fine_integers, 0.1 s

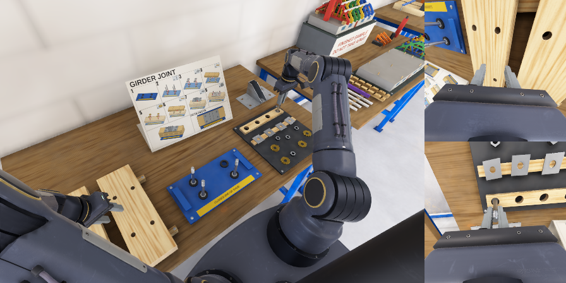R 520 -597 75, 0 0 -100, 0 100 0, 11. L 429 251 97, 11 -42 -90, 5 91 -42, 42. Base. Camera 43 192 760, 51 -41 -76, -59 -80 3
52022,-59739,7516,-38,31386,11,1074,42889,25136,9707,325,29516,-6559,4191,0,0,0

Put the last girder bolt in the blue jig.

52090,-59674,7901,-40,31385,6,0,42898,25133,9701,325,29515,-6566,4191,0,-2,0
